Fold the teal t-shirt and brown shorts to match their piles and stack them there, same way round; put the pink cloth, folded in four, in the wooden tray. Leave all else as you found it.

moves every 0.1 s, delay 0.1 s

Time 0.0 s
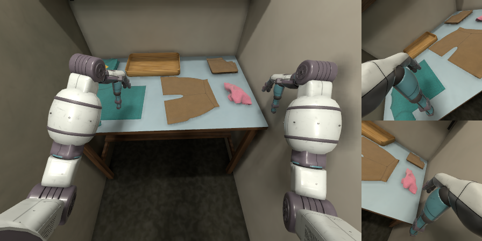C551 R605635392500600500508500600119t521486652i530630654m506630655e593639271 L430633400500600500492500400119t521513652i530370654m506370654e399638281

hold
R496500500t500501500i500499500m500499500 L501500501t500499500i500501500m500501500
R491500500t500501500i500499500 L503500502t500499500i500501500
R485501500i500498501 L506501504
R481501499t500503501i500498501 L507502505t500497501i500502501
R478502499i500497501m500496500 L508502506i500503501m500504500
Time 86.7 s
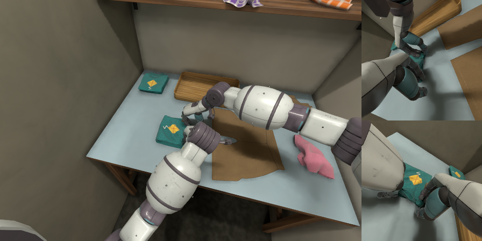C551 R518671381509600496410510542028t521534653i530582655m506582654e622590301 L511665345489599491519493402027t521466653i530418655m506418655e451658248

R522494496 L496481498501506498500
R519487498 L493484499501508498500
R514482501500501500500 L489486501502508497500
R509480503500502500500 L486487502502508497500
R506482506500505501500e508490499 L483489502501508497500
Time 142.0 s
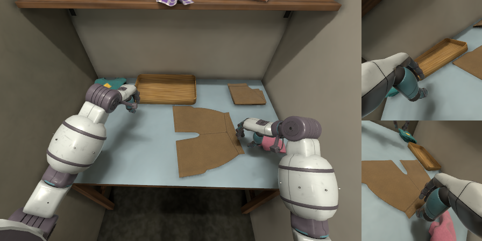C551 R573660350497600504446495584034t521531654i530585655m506585654e588654227 L443644393502598521491521403033t521469653i530415655m506415654e389641263

L510500491499502500500
R500502499 L513501487499503500500
R500503500 L515500485499503500500
R500504500 L517501482499503501500
R500503500 L519501481499504501500
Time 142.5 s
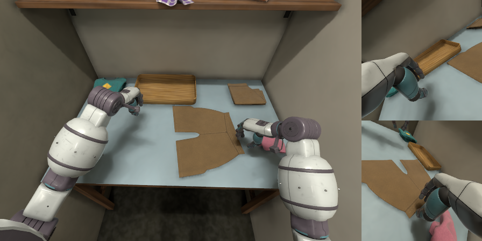C551 R573661350497600504446495584034t521531654i530585655m506585654e588654226 L449644387503598520487520403033t521469653i530415655m506415654e390642260

R500504500 L521502480499505500500
R500504500 L522502478498505500500
R500505500 L523503476498505500500
R500504500 L524503475498505500500
R500505500 L525505474498506500500
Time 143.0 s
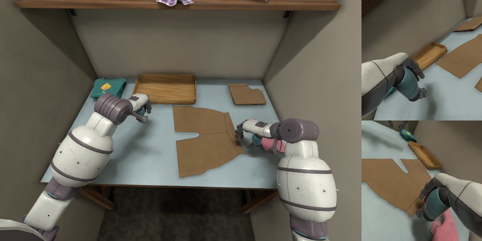C551 R573663350497600504446495584034t521531654i530585655m506585654e588654225 L460645375503598517478518404033t521469653i530415655m506415654e391644255

R500505500m500499500 L525504473498506501500
R500505500 L525506472498506501500
R500505500 L525506471498506500500
R500505500 L526507471498507500500
R500505500 L525508471498507500500m500501500
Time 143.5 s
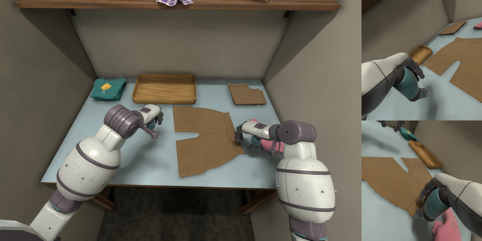C551 R573666350497600504446495584033t521531654i530585655m506585654e587654224 L474648360504599514467515407033t521469653i530415655m506415654e393646250

R500505500 L524508471497507500500
R500506500 L523509471497506500500
R500506500 L523509472498506501500
R500506500 L523510471498506501500
R500505500 L522509472498506500500
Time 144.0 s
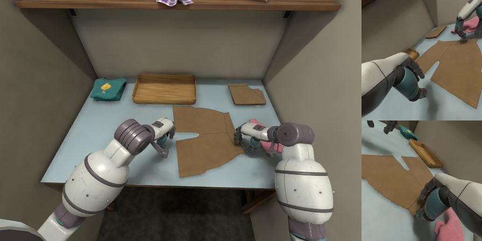C551 R573669350497600504446495584033t521531654i530585655m506585654e587654223 L486653344504599510456511411033t521469653i530415655m506416654e395648244

R500505500 L521509473498506500500
R500505500 L520511472498507500500
R500505500 L520512471498507501500
R501504500 L519513472498506501500
R501504500e496501498 L517515474498506500500
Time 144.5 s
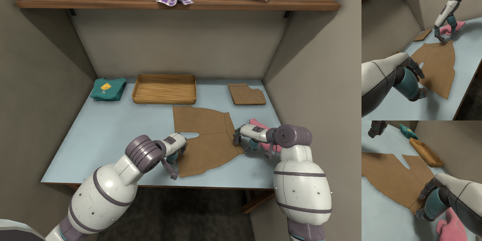C551 R573671350497600504446495584033t521531654i530585655m506585654e587654222 L497658328503600507446507416033t521469653i530415655m506416654e398650237

R500504500e496502498 L513517481498506500500
R499504499e498501498 L507518489499505501500
R500504500e499501498 L503519495
R500502501 L500518499
R500502500 L500518500
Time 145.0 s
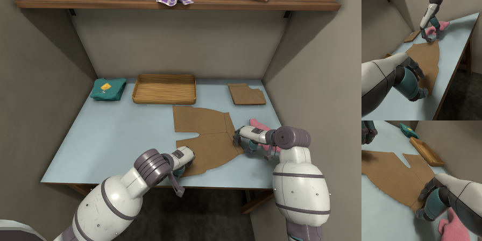C551 R573673350497600504446495584033t521531654i530585655m506585654e586655222 L502667321503600505440505420033t521469653i530415655m506416654e397650234

R500502500 L500515500
L500510500
hold
hold
hold
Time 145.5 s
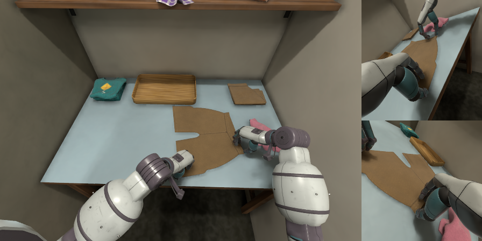C551 R573674350497600504446495584033t521531654i530585655m506584654e585655222 L502673321503600505440505420033t521469653i530415655m506416654e396650231

R499501500 L500501500
R498503500 L500502500
R498504500 L500504500
R498505500 L501505501
R497505499 L501505501
R497505499 L500505501
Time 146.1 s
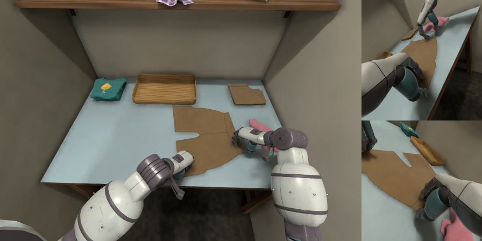C551 R572676350497600504446495584033t521531654i530585655m506584654e584655221 L502675321503600505440505420033t521469653i530415655m506416654e396650231

R497504500 L500504500
R498504500t501500500 L500503500
R499504500501499500500
R499504500t502501500 L500501501t501500500
R499504500500500500500
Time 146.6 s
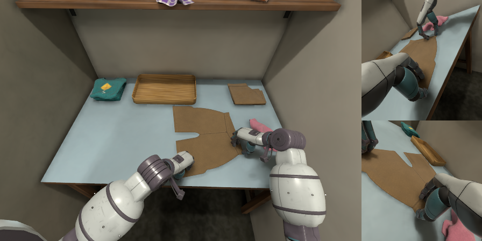C551 R571677350498600505445495584034t520531653i530585655m506584654e584655221 L502676322503600505440505420032t521468653i530415655m506416654e396650231

Rt503502500
hold
Rt502503500i500498500m500498500 Lt501499500i500501500m500502500
R499504501t502505499i500497499 L501501502t501497500i500502500m500501500
R498504502t502513497i500492498m500496499 Lt501489498i500507499m500504499
Rt503521495i500488497m500494498 L502501502t502481495i500512497m500506498
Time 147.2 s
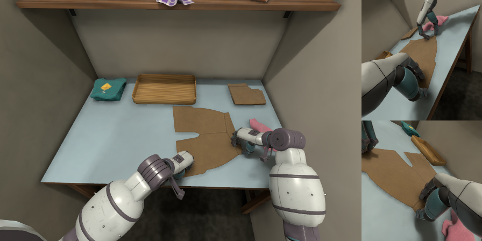C551 R571677350498600504446495584028t521534653i530581654m506583654e584655221 L502676322503600504440505420028t521466653i530418654m506417654e396650231

R498504502t503520495i500489497m500494498 L502501503t502480495i500513497m500507498
R498502502t502514496i500492498m500495498 Lt501486496i500510497m500506498
R498501502t501508498i500494499m500496499 L501500502t500492498
Rm500497500 Lt500495499i500505499m500504500
R499501501t500505499i500495499m500497500 L501500501t500495499i499506499
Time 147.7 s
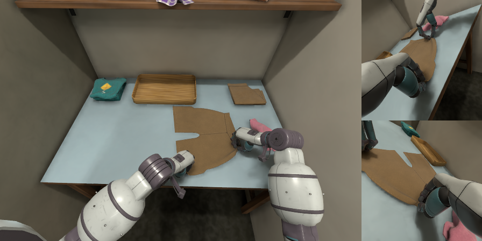C551 R570677351498600505446495584002t523552649i530572652m506576652e584655221 L503676323503600505440505420001t523448649i530428652m506425652e397650231

R499501502t500506499i500494499m500496500 L501501502t500494499m500503500
R499501502t500507498i500493498m500496499 L502501502t501493498i500508498m501504499
R499502502m500496500 L502500502t501492497i500509497m501504499
R499502502t500509497i499492497m500496499 L501500502t501491497m500504499
R499502502i499492498 L501500502
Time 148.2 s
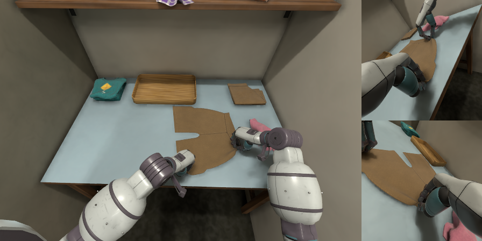C551 R570677352497600505446495584000t523552649i530570652m506571652e583655223 L504676324503600505440505420000t523448649i530429653m506429652e398651232

R499502502 L501500502i500510497
R499502502t501509497m500498500 L502500502m500503500
Rt501510497i500491497m500497500
R500502501 L501501501t501490497
Rt501511496i500491497 Li499511496m500503499
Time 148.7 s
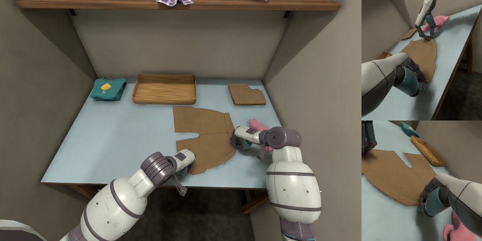C551 R569677353497600505446495584000t522552650i529569653m506569652e583655223 L504677324503600505440505420000t523448650i530429654m506431653e399651233

Rt501512496i500491497m500497499 Lt501489496
hold
Ri500491497 Lt501489496m501503499
Ri500490497m501497499 Li500512496
Rt501512495
Rt501513495 Lm500503499
Rm500496499 Lt501488496
hold
Ri499491496 L500500501
R501500500 L500498500i499512496
R501498499i499490496 L500496499i499513496m500504499
R501495497 L501494498t501488495
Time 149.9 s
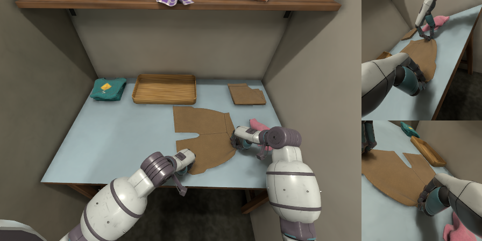C551 R569677353497600505445495584000t522553651i530567653m506568653e583655223 L504676324503600505440505420000t523448651i530429654m506432653e399651233

R501494496 L501492497t501487495
R501493495 L500491496t501486495i500513495m500504498
R501494494t502511496 L500492495
R500494493 L500492493
R500495492t502512496e498501494 L501493492499500500500i499514495
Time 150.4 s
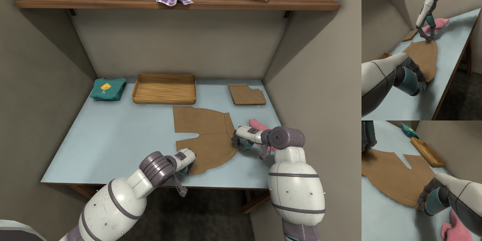C551 R570674350498600505446495584000t521554650i530567653m506567653e584655221 L504672322503600505440506420000t523448651i530429654m506433653e399651232

R500495491m500496499 L501493491
R500496490 L501493490
R501497489 L501494490
R501498488t502512495i500490496 L501495490
R501498489m501496498 L501496490
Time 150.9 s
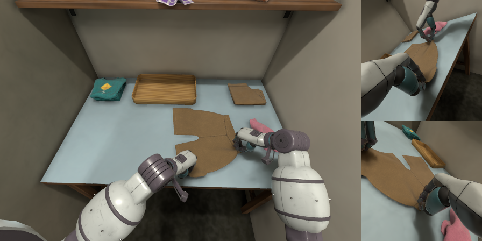C551 R570671345498600505446495584000t521555651i530567653m506567653e584655216 L505668317503600504440505420000t522448651i529429655m506433653e399651230

R501499490 L500497490
R501500491t502512495 L500498492
R500500493 L500498494
L501499496
hold
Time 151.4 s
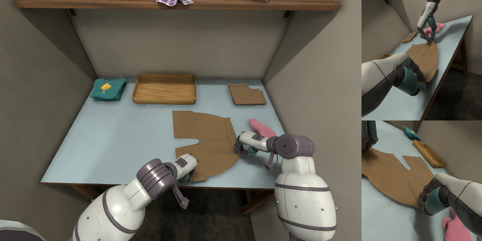C551 R570671340497600505446495584000t521555650i531566653m506567653e585655213 L505666313503600504440505420000t522448651i529429655m506433653e399651228

hold
hold
hold
R500499500t503516493i498488495m500494497 L499498501t502482493i500516494m501505498
R500498501500501500500 L499495502500499500500t502481492i500517493
R500497502i499487495 L500492503
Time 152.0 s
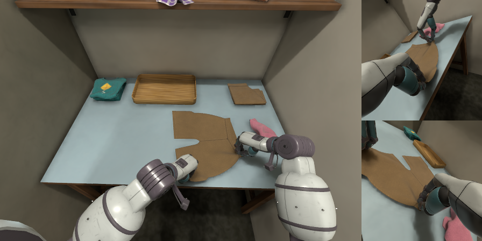C551 R570671340497600505446495584000t521555650i530567653m506567653e585655213 L505666313503600504440505420000t523448651i530429655m506433653e399651228

R500496502500501500500t503517493 L500491504500499500500m500506497
R500496503500502500500 L500491505500498500500
R500496504 L499490506500498500500
R499495504499502500500 L499489507500498500500
R499494504499502500500 L499489507500498500500
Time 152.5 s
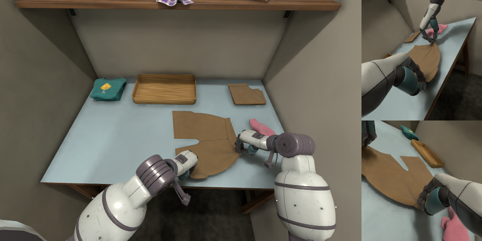C551 R570669342498600504448495585000t521555650i531566653m506567653e584655215 L505661316503600504442505419000t523448651i530429655m506434653e402652232

R499495504500502500500e495502506 L500489508500498500500
R500495505500502499500e494502506 L500487509500498500500
R500494505500502499500 L499487510500498501500
R500492507500503500500 L499486511500497501500
R499494507499504500500 L499487512500496500500
